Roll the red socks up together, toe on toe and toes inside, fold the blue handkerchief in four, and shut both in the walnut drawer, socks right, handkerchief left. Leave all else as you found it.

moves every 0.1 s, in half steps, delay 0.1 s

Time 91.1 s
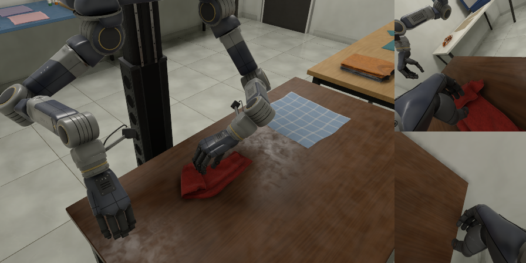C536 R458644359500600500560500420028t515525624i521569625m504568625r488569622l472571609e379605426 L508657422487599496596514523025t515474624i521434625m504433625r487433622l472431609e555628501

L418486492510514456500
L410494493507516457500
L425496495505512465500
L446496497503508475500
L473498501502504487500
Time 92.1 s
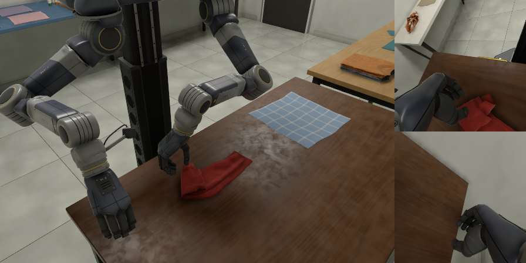C536 R458644359500600500560500420028t515525624i521569625m504568625r488569622l472571609e380605426 L487655420527596503595472511026t515474624i521433625m504433625r487433622l472431609e548613474

L509498504489454508500t500520500i500480500m500485500r500479500l499480500
L513498506488442512500t500522500i500478500m500481500r501482501l500480498
L510498507488436512500m500484500r501485500e509538555
L510498507486434511500l501494498e503538555
L511502505486434511500r500496499e491542557
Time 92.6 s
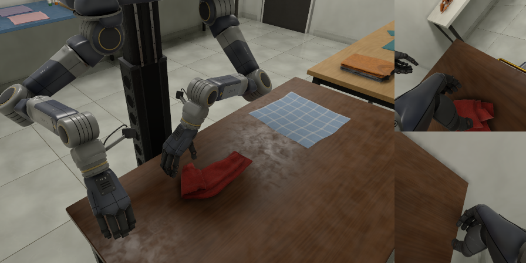C536 R458644359500600500560500420028t515525624i521569625m504568625r488569622l472571609e379605426 L489654421517599504580484558075t515498624i521407626m504409626r488408622l472406608e551622485

L511504505486436511500
L510506507486436511500
L509510509488436512500
L510510507488436512500
L510510507487436509500
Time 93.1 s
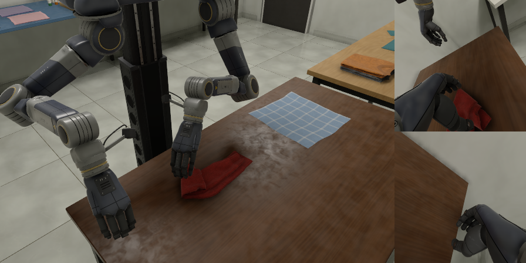C536 R458644359500600500560500420028t515525624i521569625m504568625r488569622l472571609e379605426 L491656422504600498533500594078t515500624i521406625m504406626r488406622l473406607e545634502

L508508506488448506500
L506506505491464505500
L504504502496480503500
hold
L501500503500500500500
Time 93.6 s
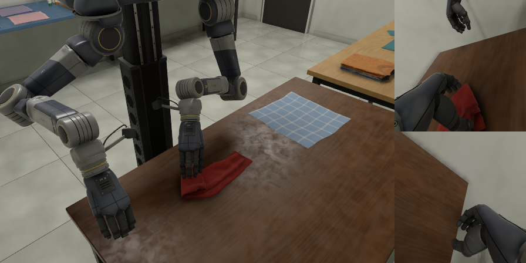C536 R458644359500600500560500420028t515525624i521569625m504568625r488569622l472571609e380605426 L492658422500600492497508600078t515500624i521406625m504406626r488406622l473406607e535639511

hold
hold
L501506503
L501516503
L501526503
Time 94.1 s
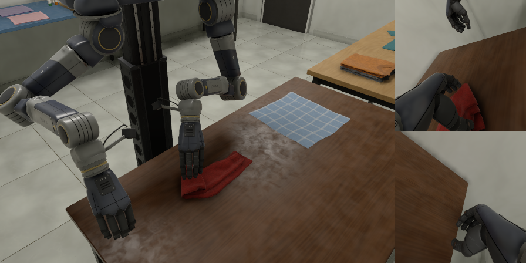C536 R458644359500600500560500420028t515525624i521569625m504568625r488569622l472571609e380605426 L492659422500600492498508600078t515500624i521406625m504406626r488406622l473406607e535639512

L499532502
L499536502e496502514
L499536502e497502512
L501528503500500500500e493502510
L499520502e492502507
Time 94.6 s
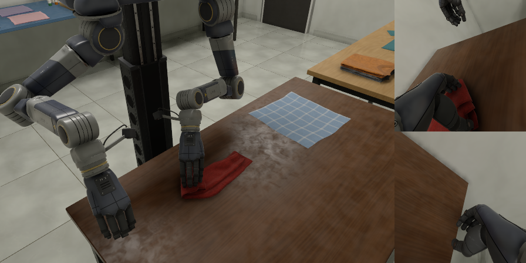C536 R458644359500600500560500420028t515525624i521569625m504568625r488569622l472571609e380605426 L492669422500600492498508600078t515500624i521406625m504406626r488406622l473406607e533641517

L501510503
L501504503
hold
Lt501500500
Lt501495500i500504500m500504500r500504500l500504502
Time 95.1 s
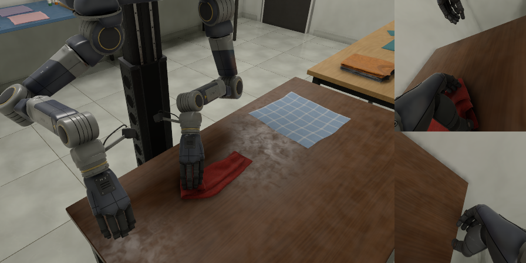C536 R458644359500600500560500420028t515525624i521569625m504568625r488569622l472571609e380605426 L492670422500600492498508600079t515500624i521406625m504406626r488406622l473406607e532641517

L500504500t500487500i500512500m500512500r500512500l500512502
L499502497t500487500i500512500m500512500r500512500
L500502496t500487500i500512500m500512500r500512500l500512500
L500502496t500499500i500501500m500501500r500505500l500502500
L501500498t500495500i500503500m500502500r500504500l500502500
L501500498t500497500i500505500m500505500r500504500l500502500
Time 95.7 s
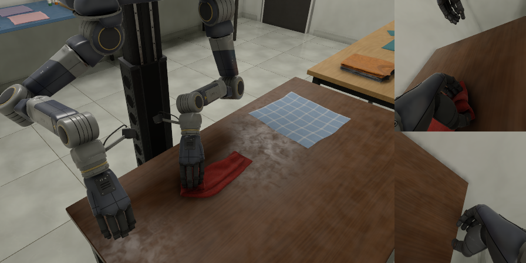C536 R458644359500600500560500420028t515525624i521569625m504568625r488569622l472571609e380605426 L492670421500600492498508600053t515487624i521420625m504419626r488421622l473421609e533640515

L502500496t500496500i500505500
L500502496t500496500i500504500m500505500
L500502496t500496500m500501500r500504500l500503500
L502500496t500497500m500502500r499500500l499500500
L501500498t500497500i500502500r500505500l500505500
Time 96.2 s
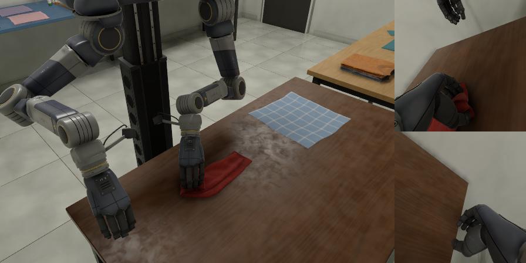C536 R458644359500600500560500420028t515525624i521569625m504568625r488569622l472571609e380605426 L492670419500600492498508600044t515483624i521424625m504424625r488425622l473423609e535640513

L499500497t501493499i500505499m500503499r500504500
L500500496t500499500i500499500m500501500r500498500l501498500
Li500498500m500499500
L500500500m500498501l500496500
L502498501t500501500i500498500
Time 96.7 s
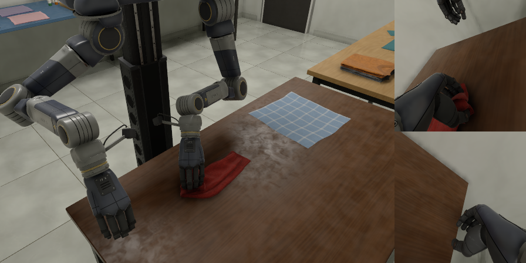C536 R458644359500600500560500420028t515525624i521569625m504568625r488569622l472571609e380605426 L492670418500600492498508600040t515481624i521426625m504426625r487425622l473423609e536639511

L502488501t500501500
L501474503
L499458502
L499450502500504500500t500499500i500501500
L498456504504520497500
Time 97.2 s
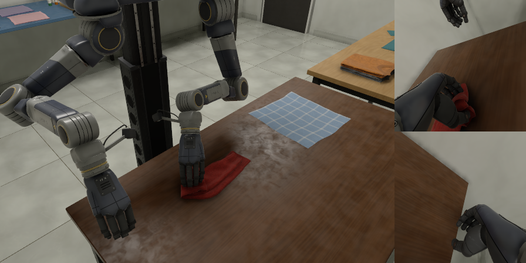C536 R458644359500600500560500420028t515525624i521569625m504568625r488569622l472571609e380605426 L492665417500600492498508600043t515482624i521424625m504424626r487424622l473423609e537638509

L496466503508536493500
L495476502509552491500e543472456
L492482503511562490500
L494486504512566488500
L491486505512566488500
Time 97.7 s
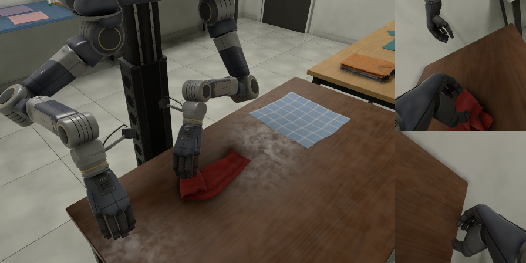C536 R458644359500600500560500420028t515525624i521569625m504568625r488569622l472571609e380605426 L491657418505600498535500594041t515481624i521425625m504424626r487424622l473423609e545632499

L491488505513566491500
L491492505513566491500
L491496505511568490500
L490498506512568488500
L490500506512566488500
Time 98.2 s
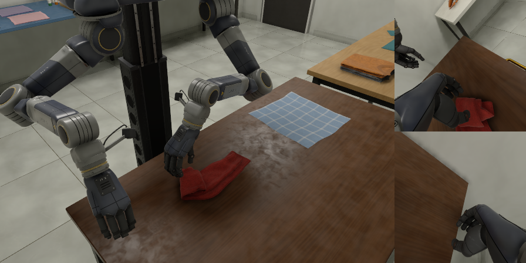C536 R458644359500600500560500420028t515525624i521569625m504568625r488569622l472571609e379605426 L489654418517598503582484555041t515481624i521425625m504424626r487424622l473423609e552621485

L492500507511564490500
L493500506511552492500
L496500505507538494500e489472468
L498500504504520497500
hold
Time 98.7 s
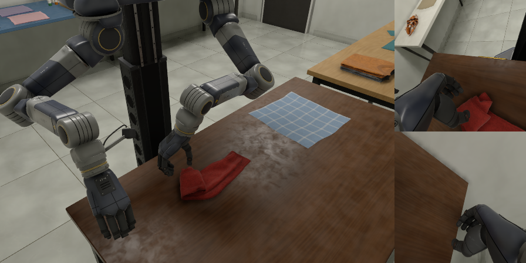C536 R458644359500600500560500420028t515525624i521569625m504568625r488569622l472571609e379605426 L487654419527596501596473505041t515481624i521425625m504424626r487424622l473423609e549611472

hold
hold
L501510503t500495500i500504500m500505500r500505500l500504500
L502522501500496500500
L503534499500494500500i500504500m500506500r500505500l500504500
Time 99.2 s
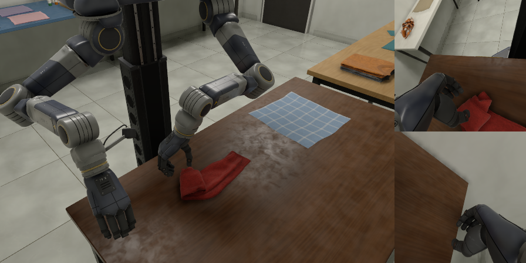C536 R458644359500600500560500420028t515525624i521569625m504568625r488569622l472571609e379605426 L487656419527596501596472502037t515479624i521427625m504427626r487427622l472425609e549611472

L503542499500494500500t500499500i500501500m500501500r500503500l500503500
L503548499498492499500t500495499i500502500m500502499
L504548500498492499500t500499500i500500501m500501500
L503538499500494500500t500496499i500502499m500502499
L503526499500496500500t500500501i500501500m500500501r500504500l500505500
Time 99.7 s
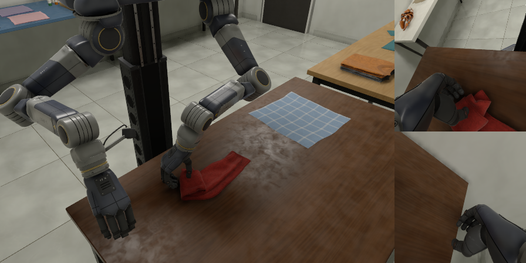C536 R458644359500600500560500420028t515525624i521569625m504568625r488569622l472571609e379605426 L488669418528596503596472509029t515474624i521430625m504431625r487431622l472428609e547616475

L502512501t500501500r501500500l500501500
L501504503t500502501r500499500l500499500
hold
Lm500499500
Lt499500500
Lt499495500i500502501m500505500r500505500l500504500
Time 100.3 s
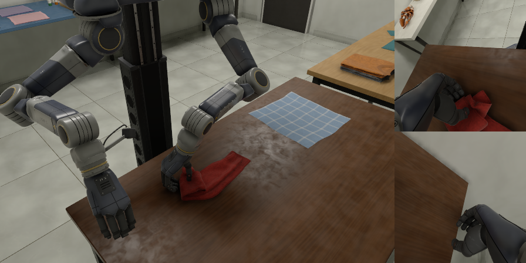C536 R458644359500600500560500420028t515525624i521569625m504568625r488569622l472571609e379605426 L488670418527596503596472510028t515475625i521432625m504432625r487431622l472429609e547617476

L505504503500500496500t500494500i500503501l500505500
L507504503499500493500t500494500i500504500m500505500r500505500l500505500
L507506503500500491500t500494500i500506500m500506500r500506500l500506500
L507504503502500492500t500494500i500505500m500505500r500505500l500506500
L507504503502500492500t499494499i500504500m500506499r500506500l500506500
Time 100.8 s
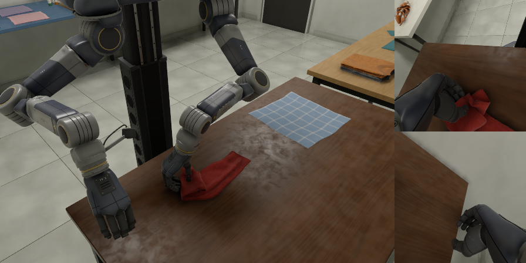C536 R458644359500600500560500420028t515525624i521569625m504568625r488569622l472571609e380605426 L489670418532595503594468510016t516470625i521439625m504439626r487438622l472436609e547616475

L505504503502500492500t499493499i500505500m500506500r500506500l501506500
L505504503502500492500t499493499i500505500m500505500r500506500l501506500
L505504503500500491500t500499500i500505500m500505500r500506500l500506500
L505504503i500506499m500506499r500506500l500506500
L505504504500500496500i500507499m500507499r500506500l500506500
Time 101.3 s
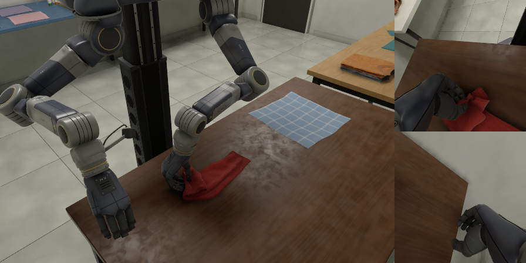C536 R457644359500600500560500420028t515525624i521569625m504568625r488569622l472571609e380605426 L490670418539592504592461510007t515467625i521444626m504445626r487447622l472445610e545614473

Li500506499m500507499r500505499l500505500
L505500504500500500500i500506499
L505490504497498505500t500493498i500502499m500502499
L506478505494492513500t500487497i499504498m500503498e525504518
L511460505490486526500t501483496i499506498m501504498
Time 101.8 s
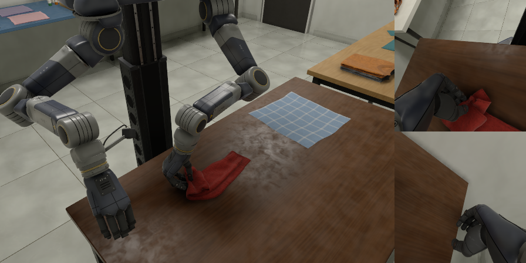C536 R458644359500600500560500420028t515525624i521569625m504568625r488569622l472571609e380605426 L491669418537593504592463512004t515469625i521450626m504450626r487453621l472451610e546615473

L515444505486480535500t501482495i499506498
L525444507481476540500t501482495m501505498
L534456512479474543500m500506497
L542468513478472547500
L549476514478472547500i500508497
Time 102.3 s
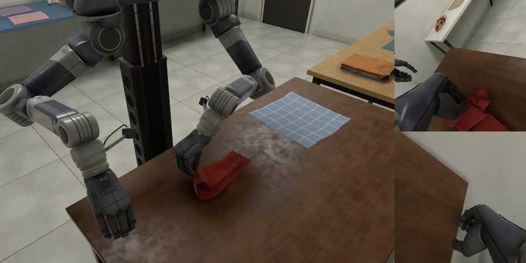C536 R458644359500600500560500420028t515525624i521569625m504568625r488569622l472571609e379605426 L496657419503600492594500535002t515466625i521449626m504449627r487453621l472451610e556623492

L556486513478472547500t502483495
L559496515478472547500
L561510516479474545500
L561520516481476540500
L553534514485482531500
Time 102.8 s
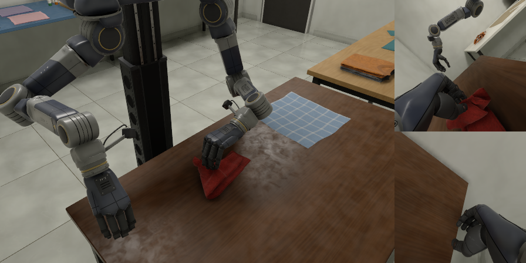C536 R458644359500600500560500420028t515525624i521569625m504568625r488569622l472571609e379605426 L512656422463586466569550553002t515465625i522448626m503449627r487453621l472451610e537640524

L543544512490486522500
L531542508493492514500
L522530506496496509500
L514516504
hold
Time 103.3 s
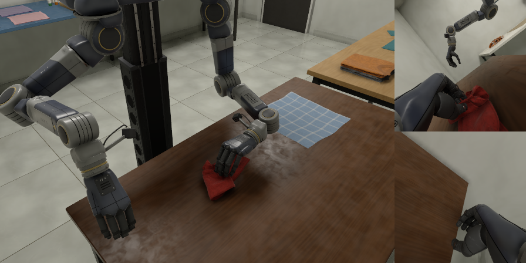C536 R458644359500600500560500420028t515525624i521569625m504568625r488569622l472571609e380605426 L519665423455579458557562554002t515465625i522448626m503449627r487453621l472451610e531641527

hold
hold
hold
L502498505504500495500t501486496i498508497m501505497r500499501l500498500
L506496507510500489500t501495498i499499499m501496499r500492501l499492501
L506494510512500488500t500505499i499489500m500486500r500484501l499484501
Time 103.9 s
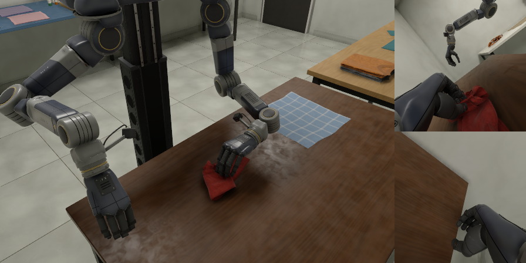C536 R458644359500600500560500420028t515525624i521569625m504568625r488569622l472571609e380605426 L520665424457581460559559555002t515465625i522447626m503448627r487452622l472450610e531641527

L506496510512500488500t500509499i500486500m500489499r500483500l500484500e517496501
L508496511513500486500t500510500i500485500m500488499r500488500l501490499
L510494511515500483500t500506500i500493499m500494499r500494499l501495499
L512490512518500480500t500502500i500499499l501496499
L511486514521500479500
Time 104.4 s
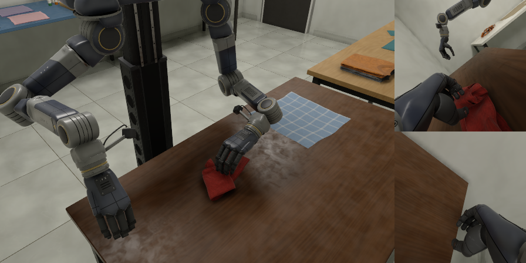C536 R458644359500600500560500420028t515525624i521569625m504568625r488569622l472571609e380605426 L523664426469591471566542562027t515474624i521431626m504433625r487433622l472433609e535641527

L508474511521500479500
L500462504522500477500t500499500m500501500
L489456495522506473500
L475460484523512471500
L455476468523520469500
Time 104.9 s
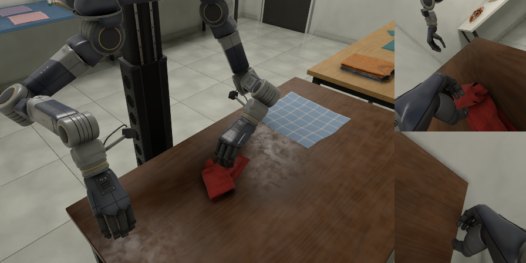C536 R458644359500600500560500420028t515525624i521569625m504568625r488569622l472571609e380605426 L523656427491599491575512565026t515474624i521433625m504433625r487433621l473430609e549636520

L439490456522528468500
L431496450521534466500
L429496453520534467500
L440496463516528475500e476434387
L457496475511520481500
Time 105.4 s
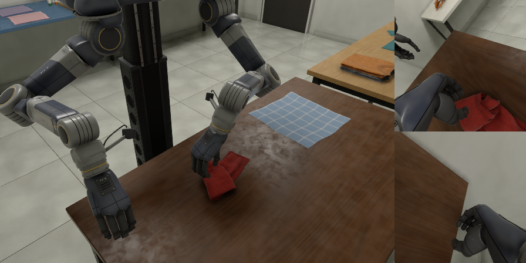C536 R458644359500600500560500420028t515525624i521569625m504568625r488569622l472571609e379605426 L508653415523597510587475542025t515473624i521433625m504433625r487433621l473430609e558618486

L479496488504510491500
L494498499501504498500
hold
hold
L502512505t500504500i500497500m500496500r500496500l500497500
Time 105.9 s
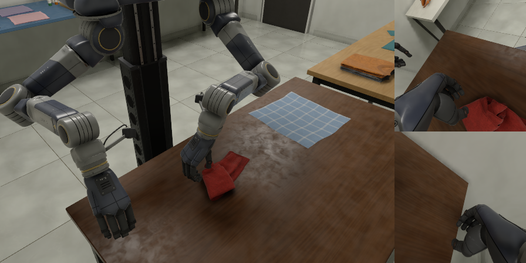C536 R458644359500600500560500420028t515525624i521569625m504568625r488569622l472571609e379605426 L504653413530595512588468534025t515473624i521433625m504433625r487433621l473430609e554611476

L506524507500502500500
L511536510500504500500t500503500l500497500
L514546509498504499500
L515552510498506499500
L513550510500506500500
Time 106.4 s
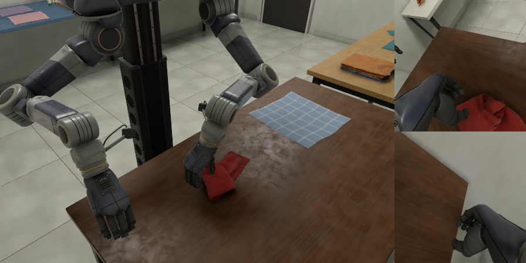C536 R458644359500600500560500420028t515525624i521569625m504568625r488569622l472571609e379605426 L506662414530595511589468532032t515477624i521430625m504429625r487429621l473427609e554614479

L511540510
L508528506499502502500
L505514504
hold
hold
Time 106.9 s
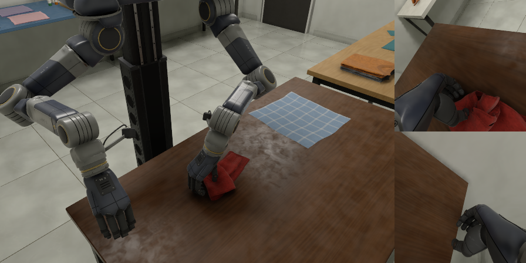C536 R457644359500600500560500420028t515525624i521569625m504568625r488569622l472571609e379605426 L508670415529595510590469530031t515477624i521431625m504430625r487429621l473427609e554618482

Li500498500
Li500498501
hold
L503504504499500497500t500496500i500501501m500504500r500504500l500504500
L505504504500500496500i500504500m500505500r500505500l500505500
L506506505503500495500t500496500i500505500m500505500l500505500
L506506505503500495500t500496500i500504500m500505500r500505500l500505500
L506504505501500494500t500496500i500504500m500505500r500505500l500505500
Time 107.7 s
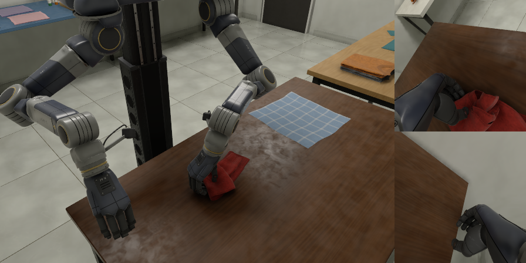C536 R458644359500600500560500420028t515525624i521569625m504568625r488569622l472571609e380605426 L509670415531594511590467529024t515474624i521435625m504434625r487433621l472432609e554618482

L508504506501500494500i500503500m500505500l500505500
L508504506503500495500t500496500i500503500m500505500r500505500l500505500
L506504505503500495500t500496500i500503500m500505500r500505500l500505500
L506504505i500503501m500505500r500505500l500505500
L506504505502500496500t500496500i500503500m500506499r500505500l500505500
